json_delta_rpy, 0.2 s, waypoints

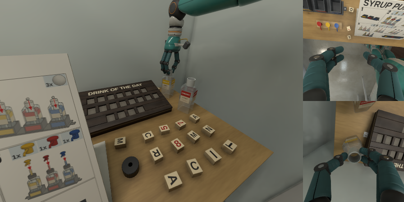R 598 -375 147, 0 5 -100, -21 98 4, 28, tips 0 -22 145, 12 22 146, -12 24 146. L 277 423 362, 0 0 -100, 0 -100 0, 47, tips 0 33 146, 12 -32 147, -12 -32 147. Base. Head -29 32. Camera 186 -43 284, 75 -41 -52, -48 -88 0

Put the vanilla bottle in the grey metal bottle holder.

{"right": {"grip": 0.17, "thumb": {"thumb_x": 0.0, "thumb_y": 2.7, "thumb_z": 0.0}, "index": {"index_x": 0.0, "index_y": -4.4, "index_z": 0.0}, "middle": {"middle_x": 0.0, "middle_y": -4.5, "middle_z": 0.0}}, "left": {"thumb": {"thumb_x": 0.0, "thumb_y": 0.4, "thumb_z": 0.3}, "index": {"index_x": 0.0, "index_y": -0.4, "index_z": 0.1}, "middle": {"middle_x": 0.0, "middle_y": -0.4, "middle_z": 0.1}}}
